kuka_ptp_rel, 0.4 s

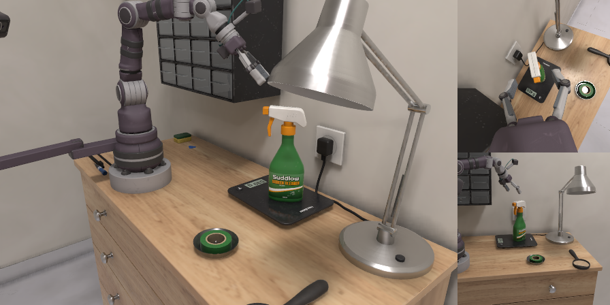R joints 6 8 31 87 -11 46 -7, 307 176 1027, 49 43 -76, 66 -75 0, 65. Camera 897 -348 1142, -76 55 -34, 59 80 -2

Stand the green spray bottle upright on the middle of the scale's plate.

PTP_REL {A1 -0.08, A2 -0.13, A3 0.04, A4 0.12, A5 0.03, A6 -0.02, A7 0.12}
